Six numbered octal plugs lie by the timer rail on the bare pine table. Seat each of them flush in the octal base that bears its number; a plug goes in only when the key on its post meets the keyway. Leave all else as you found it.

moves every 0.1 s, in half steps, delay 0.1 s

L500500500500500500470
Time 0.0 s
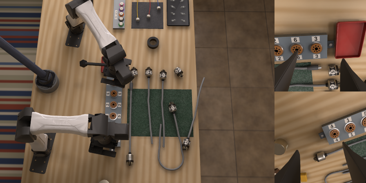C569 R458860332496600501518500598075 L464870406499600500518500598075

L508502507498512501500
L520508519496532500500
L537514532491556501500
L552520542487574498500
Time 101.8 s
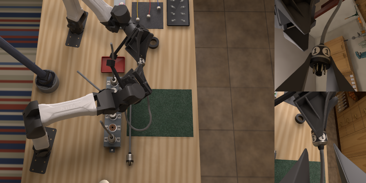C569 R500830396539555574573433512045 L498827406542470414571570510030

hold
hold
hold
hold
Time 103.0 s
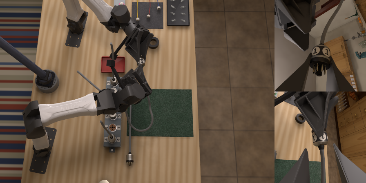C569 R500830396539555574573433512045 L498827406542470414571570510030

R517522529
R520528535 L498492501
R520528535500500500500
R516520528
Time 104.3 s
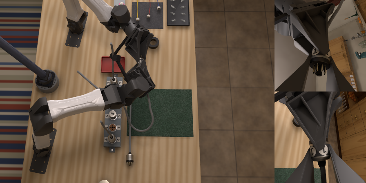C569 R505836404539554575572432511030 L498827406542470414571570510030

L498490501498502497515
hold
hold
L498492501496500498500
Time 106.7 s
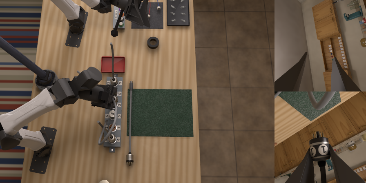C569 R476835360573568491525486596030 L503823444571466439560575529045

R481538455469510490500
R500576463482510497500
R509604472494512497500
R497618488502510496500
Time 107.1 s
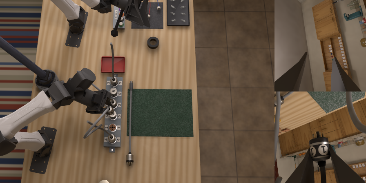C569 R475849353574563476531499595030 L503823444571466439560575529045

R480614498508506493500
R477598500506502494500
R486580499499498498500
R505564493491492508500
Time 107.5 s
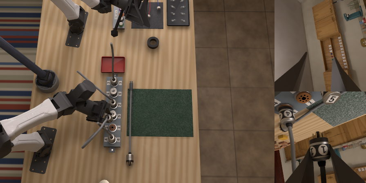C569 R471870354574563477532496595030 L503823444571466439560575529045

R520552486484488516500
R522554490487488514500
R514556492492494507500
R507536496
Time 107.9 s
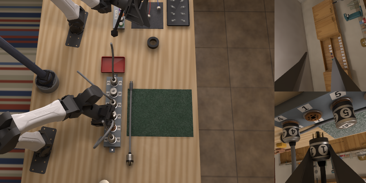C569 R474882351569568476526507596030 L503823444571466439560575529045

R504512500
hold
hold
hold
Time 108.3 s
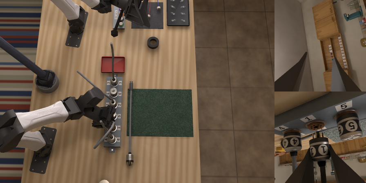C569 R474883351569568476526507596030 L503823444571466439560575529045

R504498500
hold
hold
hold
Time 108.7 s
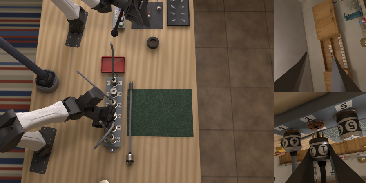C569 R474883351569568476526507596030 L503823444571466439560575529045

hold
R505504497499502498500
R507510496
hold
R505502497498502497500
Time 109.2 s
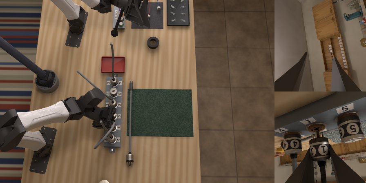C569 R474885351569569476527507596030 L503823444571466439560575529045

hold
hold
R503498498
hold
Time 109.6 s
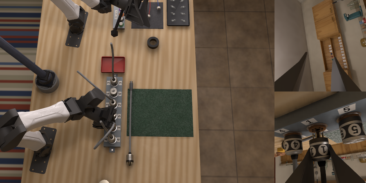C569 R474885351569568475527508596030 L503823444572466439560575529045

hold
hold
R503504501
R501510502500500500500
R496518500498500504500
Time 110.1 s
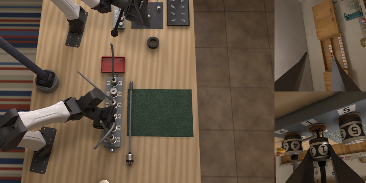C569 R474886351569568475527508596030 L503823444572466439560575529045

R490522499497500506500
R491522496
hold
hold
R454552492498496524500
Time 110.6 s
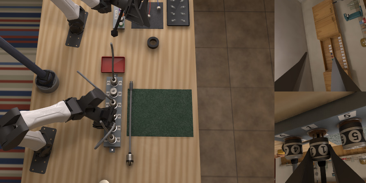C569 R474887351568569475527508596030 L503823444572466439560575529045

R419588487496492544500
R378616481493488564500
R335642475492486583500
R292662468493486603500
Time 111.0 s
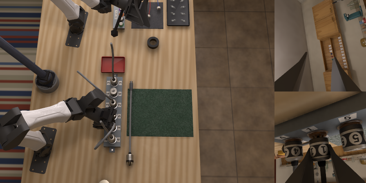C569 R473889351566570474527510596030 L503823444572466439560575529045

R261668463495486616500
R252670463496486620500
hold
R252662466
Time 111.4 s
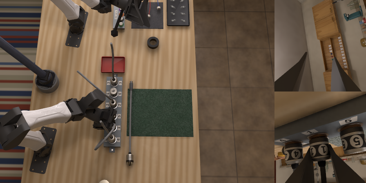C569 R472891350565571474527511596030 L503823444572466439560575529045

R499500498498500501500 L500500500500500500500
hold
R494506494498500504500
hold
hold
R494506494496500505500
R512486500499500494500
R524470505500502484500
R527466503502504483500
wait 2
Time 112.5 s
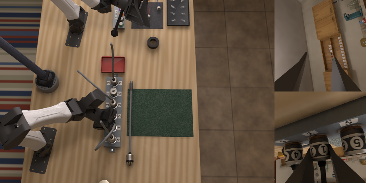C569 R474889351568569476527507596030 L503823444571466439560575529045

R513482502499502491500
R503496498501500497514
R502498499500500500500
hold
hold
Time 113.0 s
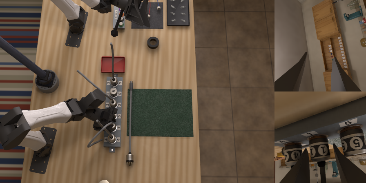C569 R474889352568569476527507596044 L503823444571466439560575529045

R499494498
R483474503
R466448508
R451416515499500498500
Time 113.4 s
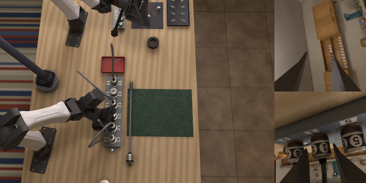C569 R470885352568569476527508596044 L503823444571466439560575529045

R442396515498498501500
R432386507496492505500
R431388496494490510500
R438404489494490510500
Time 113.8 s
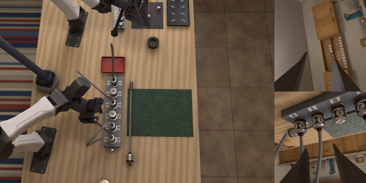C569 R458864354567571478521510597044 L503823444571466439560575529045

R451428487497494506500
R469462490499498503500
hold
R497494499
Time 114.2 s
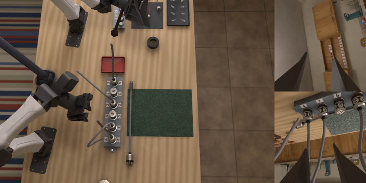C569 R452856352565573479517513598044 L503823444571466439560575529045

hold
R500494500
hold
hold
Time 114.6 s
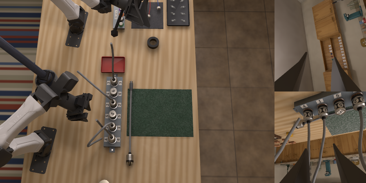C569 R452855353565573479518512598044 L503823444571466439560575529045

hold
hold
hold
hold
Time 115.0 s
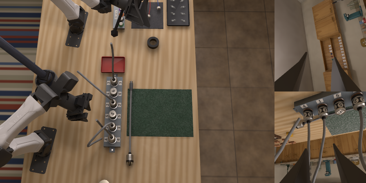C569 R452855353565573479518512598044 L503823444571466439560575529045

done
